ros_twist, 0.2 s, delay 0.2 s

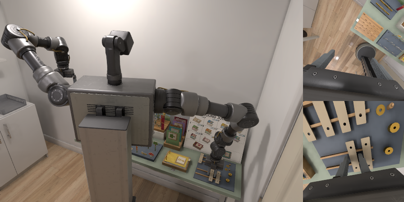R 211 -562 827, 0 1 -100, -33 -94 0, 30. L 425 436 1292, 0 0 -100, 0 -100 0, 110. Base. Camera -719 -216 1797, 89 6 -45, 8 -100 3

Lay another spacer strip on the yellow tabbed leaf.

right_twist: {linear: {x: 0.002, y: 0.000, z: 0.002}, angular: {x: 0.00, y: 0.00, z: 0.00}}
right_gripper: {position: 0.030}
left_twist: {linear: {x: 0.000, y: 0.000, z: 0.000}, angular: {x: 0.00, y: 0.00, z: 0.00}}
left_gripper: {position: 0.110}
cmd_vel: {linear: {x: 0.000, y: 0.000}, angular: {z: 0.00}}
